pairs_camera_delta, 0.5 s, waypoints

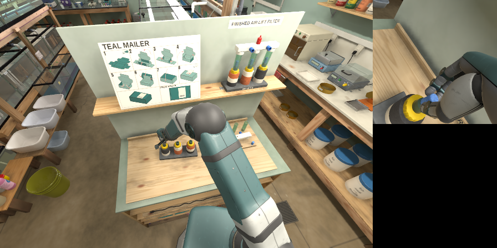R -142 110 909, 0 65 76, -53 -64 55, 9, tips 15 34 124, 21 59 125, 4 57 125. Base. Head 14 49. Camera 1808, 0 -65 -76

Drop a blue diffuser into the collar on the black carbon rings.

position x=+0 y=+1 z=+0 rotation rx=+0.1 ry=+0.2 rz=+0.0 grip=+19 thumb thumb_x=+0 thumb_y=-10 thumb_z=-1 index index_x=+0 index_y=+11 index_z=+0 middle middle_x=+0 middle_y=+12 middle_z=+0 | base forward=+0 left=+0 turn_left=+0.0 | head pan=-0.2 tilt=+0.0
